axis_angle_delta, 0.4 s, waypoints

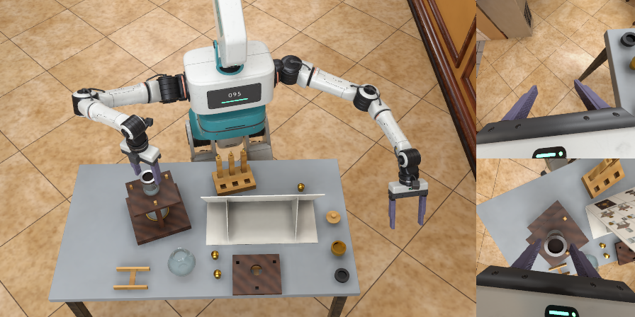R 374 -359 266, 0 1 -100, 65 76 1, 74. L 650 534 71, 50 -4 -86, -7 -100 0, 96. Base. Camera 1440 -228 1655, -61 11 -79, 20 98 -2

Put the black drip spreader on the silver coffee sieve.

right position: -0.8 1.3 4.8; rotation: 0.01 -0.05 -1.00 3.8
left position: 0.0 0.0 0.0
base: 0.0 0.0 0.0
